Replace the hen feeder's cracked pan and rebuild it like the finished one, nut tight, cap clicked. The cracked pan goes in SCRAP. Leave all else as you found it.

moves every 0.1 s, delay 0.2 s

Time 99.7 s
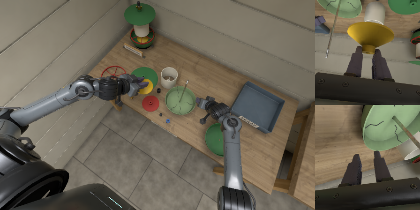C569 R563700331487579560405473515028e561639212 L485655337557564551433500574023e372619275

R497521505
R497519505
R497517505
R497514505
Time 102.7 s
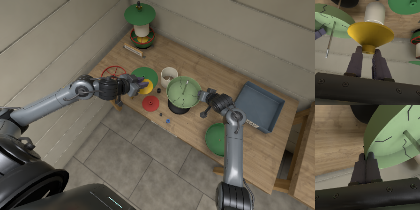C569 R560683335488579560405474515006e559637216 L485655337557564551433500574023e372619275

R500449501e496489518
R500449501
R500449501
R502450502
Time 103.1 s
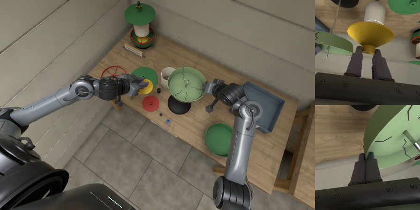C569 R560661335488579560405474515006e558634221 L485655337557564551433500574023e372619275

R511454504499503501500
R523462507498506501500
R537480509497510501500
R549496509497513501500
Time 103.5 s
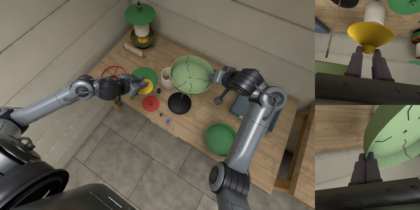C569 R563640336489579560405474517006e554626232 L485655337557564551433500574023e372619275

R556507503497515501500
R556512497498516500500
R554518490498515500500
R551522484499515500500
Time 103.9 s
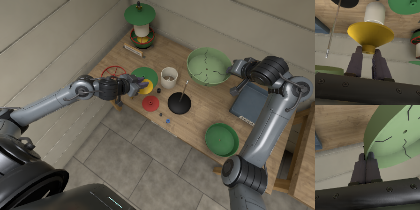C569 R583636338499582557410474535006e563619235 L485655337557564551433500574023e372619275

R550524481499515500500
R549524480499515500500
R549523480500515500500
R549523479501515499500
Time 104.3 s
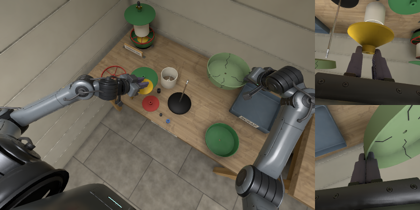C569 R606645332513584554421476556006e573621227 L485655337557564551433500574023e372619275

R548522479501514499500
R548523480501514499500
R549522480501515499500
R548522480502515499500
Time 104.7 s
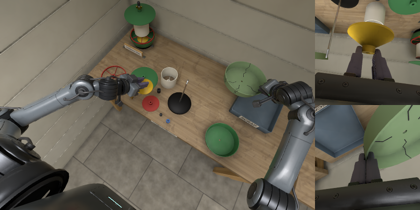C569 R627655323525583549435477572006e581624217 L485655337557564551433500574023e372619275

R548522479502514499500
R548523479502514499500
R548521481503514498500e513491495
R544520482503513498500
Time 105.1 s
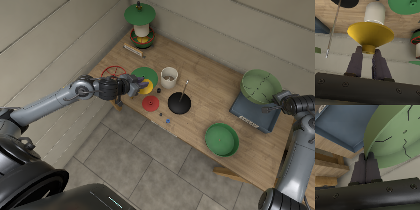C569 R648665313537582544453476585006e587623211 L485655337557564551433500574023e372619275

R536516485503510498500
R525511490502507499500
R513505495501504500500
hold
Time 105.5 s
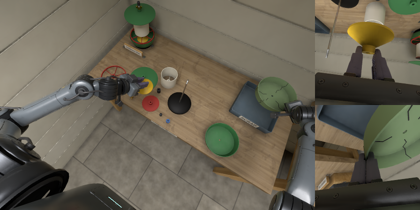C569 R667674305547579538469474591006e591619211 L485655337557564551433500574023e372619275

hold
R499500500501500500500
hold
R500500500
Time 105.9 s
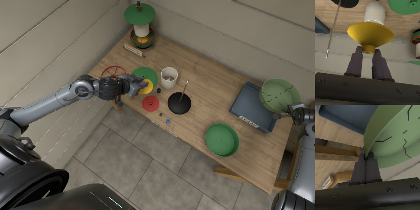C569 R671675304549579537472474592006e592617212 L485655337557564551433500574023e372619275

hold
R500502501 L500502500
R500508501e500507500 L500508500e498505502
R500514500e501516499 L500514500e498512503
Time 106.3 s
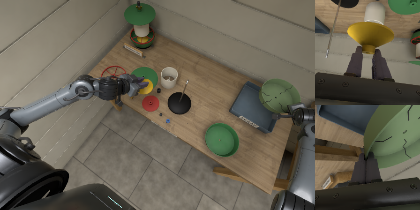C569 R671676304549579537472473592006e592618211 L485655337557564551433500574023e372619275

R500519500e500521499 L500519500e499519501
R500522500e500521500 L500523500e500522498
R500525500e499521501 L500526500e501523497
R500523500e499520500 L500523500e500522498
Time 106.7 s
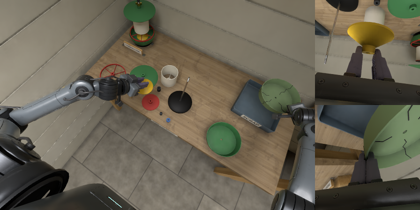C569 R671676304549579537472473592006e592616212 L485656337557564551433500574023e372617275

R500520501e500520500 L500520500e500520500
R500519501e500520500 L500519501e500520500
R500518500e500520499 L500518500e500519500
R500517500e500520499 L500518500e500518501
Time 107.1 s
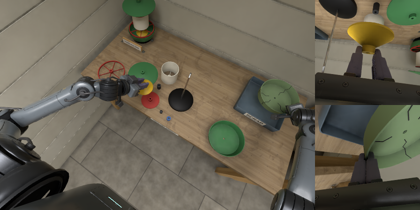C569 R671677304549579537472473592006e592616212 L485657337557564551433500574023e372618274

R500519500e500520499 L500519500e500519501
R500520501e500520500 L500520500e500520500
R501518500e500520499 L500519500e500520500
R500518500e500520499 L500519500e500520501
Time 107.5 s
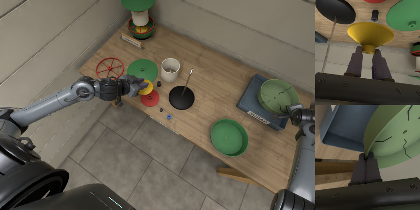C569 R670678304549579537472473592006e591616212 L485657337557564551433500574023e372618275

R500520500e500520500 L501520500e500520500
R500519501e500520500 L500519500e500520500
R500518501e500521499 L500519501e500520501
R500519500e500521499 L500520500e500520501
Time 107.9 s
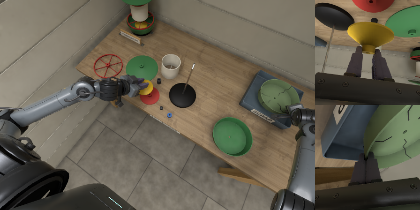C569 R671678304549579537472474592006e592616212 L485657337557564551433500574023e372618274

R500520500e500520499 L500520500e500520500
R500517500e500520499 L500517500e500519501
R501512500e501520498 L500512500e499516504
Re501512498 L500506500e499509503
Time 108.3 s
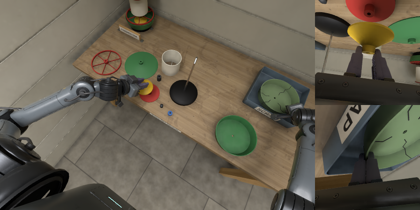C569 R670677304549579537472474592006e592616212 L484657337557564551433500574023e372618275

R500501500
hold
hold
hold
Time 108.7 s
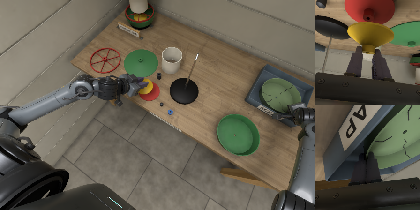C569 R671675304549579537472473592006e592618211 L484655337557564551433500574023e371618275

R500501501501500500523
R500501501500500500500
hold
hold
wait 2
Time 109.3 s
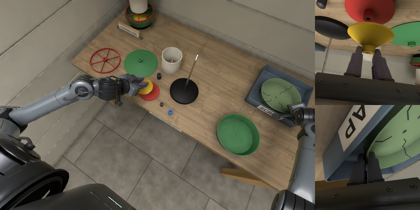C569 R671675304549579537472474592017e592617212 L484655337557564551433500574023e371618275

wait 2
L500499501
R500497500e500497499 L500496500e500497500
R500491500e500491500 L500491500e500491500
R500485500e500485500 L500486500e500485500
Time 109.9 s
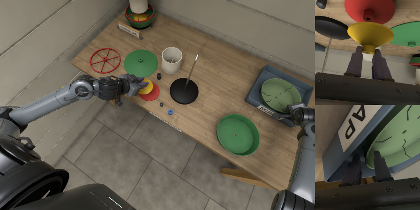C569 R671675304549579537472473592029e592617211 L484655337557564551433500574023e371618275

R500481500e500481500 L501481501e500481501
R500476500e500480499 L500476500e500478502
R500475500e501480499 L500475500e500478502
R500478500e501480499 L500478500e500479501
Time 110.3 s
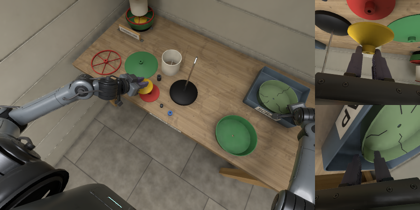C569 R671675304549579537472473592029e592617211 L485655337557564551433500574023e371618276

R500480500e500480500 L500479500e500480500
R500480500e500480500 L500480500e500480500
R500481500e500480501 L500481500e500480499
R500481500e500479501 L500481500e500480499
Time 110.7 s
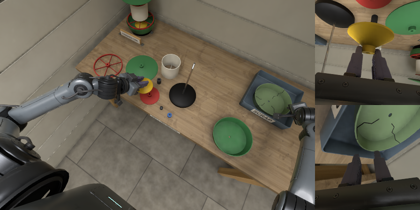C569 R671674304549579537472473592029e592618211 L485653337557564551433500574023e371617276

R500480500e500479500 L500480500e500479499
R500479500e500479500 L500479500e500479500
R500478500e500479500 L500478500e500479500
R500479500e500479500 L500479500e500479500
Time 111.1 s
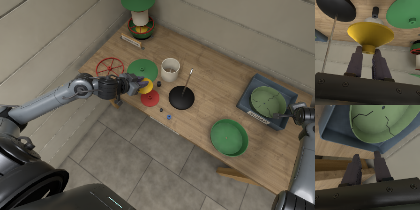C569 R671674304549579537472473592029e592617211 L485654337557564551433500574023e371617276

R500480500e500479500 L500479500e500479500
R500480500e500479500 L500480500e500480500
R500480500e500479500 L500480500e500480500
R500480500e500480500 L500480500e500480500
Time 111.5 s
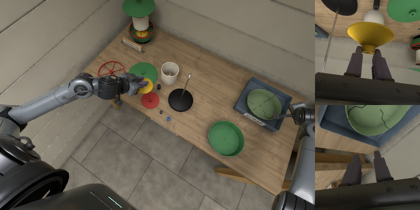C569 R671674304549579537472473592029e592618211 L485653337557564551433500574023e371617276

R500482500e499480501 L500482500e500481499
R500487500e499480502 L500487500e500483496
R500493500e499487502 L500493500e500490497
hold
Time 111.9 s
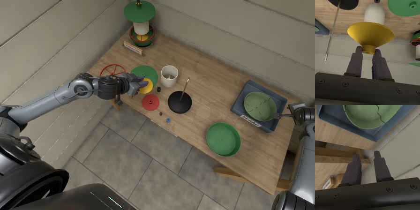C569 R671674304549579537472473592029e592618211 L485654337557564551433500574023e371617276

hold
hold
hold
L500499500
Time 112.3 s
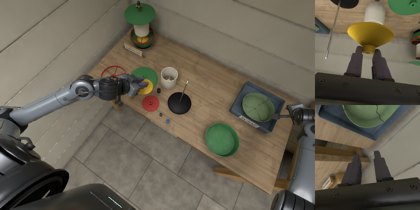C569 R671676304549579537472473592029e592617211 L485656337557564551433500574023e372618275

R496502497500499500500
R487507489500497500500
R477514480500494501500
R469519473499492501500
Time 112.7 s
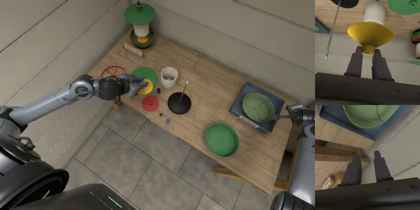C569 R669676303548579538471473592029e591618210 L485655337557564551433500574023e371618275

R466521470499491500500
R464522469500490500500
R464522468500490501500e489519454
R464522468500490501500e490514456
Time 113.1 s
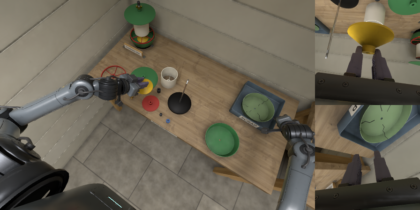C569 R656684291543579543460474588029e587631194 L485655337557564551433500574023e371618275

R464522468500490501500e489511456
R463523468500490500500
R463523469500490500500
R464522469501490500500
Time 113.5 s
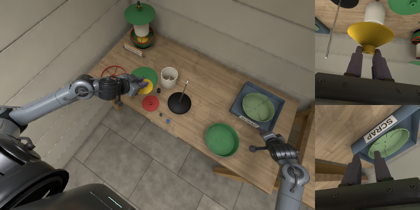C569 R639694277535580549448474581029e582638174 L485655337557564551433500574023e371618275

R465521469501490500500
R465521469501490500500
R470518473501492500500
R477514480500494500500
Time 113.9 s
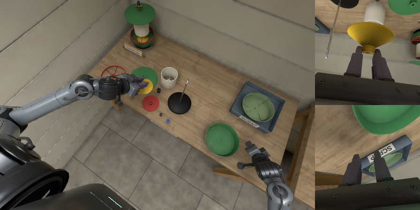C569 R623704263528579554436473572029e576639155 L485655337557564551433500574023e371618276

R485509488500496500500
R493504495
R499501499500499500500
hold
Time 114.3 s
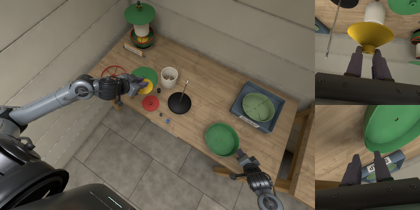C569 R614709255523579557430473566029e573638145 L485655337557564551433500574023e371618275

hold
hold
R500510504
R500520508
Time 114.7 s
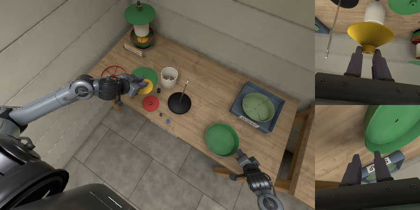C569 R614709255523579557430473566029e573638145 L485655337557564551433500574023e371618275

R499522510
R500519509
R500516506
R501513505
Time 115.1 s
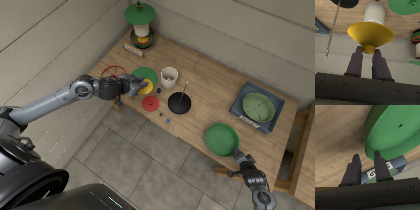C569 R614717259523579557430473566029e572640149 L485655337557564551433500574023e372618275

R500508503
hold
hold
hold
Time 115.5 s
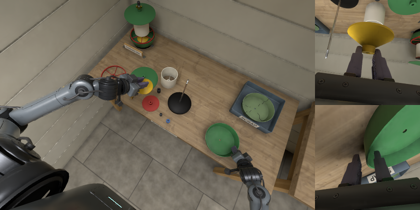C569 R614722261523579557430473566029e571642153 L485655337557564551433500574023e372618275

hold
R500500500500500500472
hold
hold
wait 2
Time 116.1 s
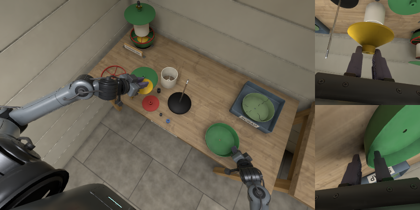C569 R614721260523579557430473566025e571642153 L485655337557564551433500574023e371618275

R500500500
R500498500
R499486501
R499472504
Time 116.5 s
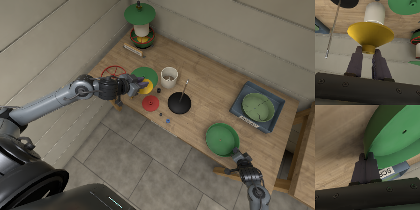C569 R614721260523579557430474566005e571642153 L485655337557564551433500574023e371618275

R497463511500498500500e510493496
R493457519500495500500
R490454525500494501500
R488454528500493501500
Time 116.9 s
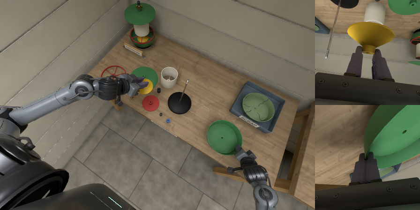C569 R613709264522579557428474564005e573640151 L485655337557564551433500574023e372618276

R487454530500493501500
R487454530500493501500
R488455529500493501500
R488455529500493500500
